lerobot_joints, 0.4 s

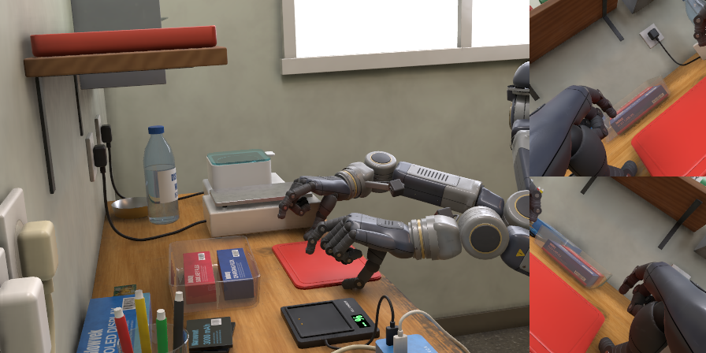R joints -50 57 76 93 16 -60 -70, 661 -91 36, 66 26 -71, 66 26 71, 42, tips 14 8 119, 15 87 120, 6 43 74, -10 40 66, -22 39 60. L joints 40 42 -55 93 34 -33 3, 661 132 36, 66 -27 -70, -65 26 -71, 42, tips 15 -8 119, 15 -87 120, 6 -44 74, -10 -40 66, -21 -39 60. Torso joints 319. Camera 926 1058 409, -18 -96 -23, -98 19 -5
{"right_j1.pos": -49.5, "right_j2.pos": 57.4, "right_j3.pos": 76.1, "right_j4.pos": 93.0, "right_j5.pos": 15.6, "right_j6.pos": -60.5, "right_j7.pos": -70.2, "right_grip.pos": 44, "right_thumb_x.pos": 14.5, "right_thumb_y.pos": 7.7, "right_thumb_z.pos": 119.2, "right_index_x.pos": 14.8, "right_index_y.pos": 86.9, "right_index_z.pos": 120.2, "right_middle_x.pos": 6.5, "right_middle_y.pos": 43.4, "right_middle_z.pos": 74.3, "right_ring_x.pos": -10.0, "right_ring_y.pos": 40.0, "right_ring_z.pos": 65.9, "right_little_x.pos": -21.6, "right_little_y.pos": 38.7, "right_little_z.pos": 59.7, "left_j1.pos": 40.4, "left_j2.pos": 42.3, "left_j3.pos": -54.6, "left_j4.pos": 92.8, "left_j5.pos": 34.2, "left_j6.pos": -32.7, "left_j7.pos": 2.7, "left_grip.pos": 44, "left_thumb_x.pos": 14.8, "left_thumb_y.pos": -8.0, "left_thumb_z.pos": 119.4, "left_index_x.pos": 14.9, "left_index_y.pos": -86.5, "left_index_z.pos": 120.2, "left_middle_x.pos": 6.2, "left_middle_y.pos": -43.6, "left_middle_z.pos": 74.4, "left_ring_x.pos": -10.0, "left_ring_y.pos": -40.1, "left_ring_z.pos": 65.8, "left_little_x.pos": -21.0, "left_little_y.pos": -39.3, "left_little_z.pos": 59.8, "t1.pos": 318.8}

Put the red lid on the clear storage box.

{"right_j1.pos": -51.4, "right_j2.pos": 57.6, "right_j3.pos": 77.1, "right_j4.pos": 92.5, "right_j5.pos": 15.1, "right_j6.pos": -58.7, "right_j7.pos": -70.6, "right_grip.pos": 45, "right_thumb_x.pos": 14.5, "right_thumb_y.pos": 6.6, "right_thumb_z.pos": 119.3, "right_index_x.pos": 14.8, "right_index_y.pos": 86.9, "right_index_z.pos": 120.1, "right_middle_x.pos": 6.5, "right_middle_y.pos": 43.5, "right_middle_z.pos": 74.4, "right_ring_x.pos": -10.1, "right_ring_y.pos": 39.8, "right_ring_z.pos": 66.2, "right_little_x.pos": -21.3, "right_little_y.pos": 38.7, "right_little_z.pos": 59.8, "left_j1.pos": 38.4, "left_j2.pos": 41.5, "left_j3.pos": -53.9, "left_j4.pos": 92.4, "left_j5.pos": 31.5, "left_j6.pos": -32.6, "left_j7.pos": 4.2, "left_grip.pos": 45, "left_thumb_x.pos": 14.5, "left_thumb_y.pos": -6.7, "left_thumb_z.pos": 119.3, "left_index_x.pos": 14.8, "left_index_y.pos": -86.4, "left_index_z.pos": 120.1, "left_middle_x.pos": 6.2, "left_middle_y.pos": -43.6, "left_middle_z.pos": 74.4, "left_ring_x.pos": -10.0, "left_ring_y.pos": -40.6, "left_ring_z.pos": 65.3, "left_little_x.pos": -20.6, "left_little_y.pos": -39.4, "left_little_z.pos": 59.9, "t1.pos": 319.4}
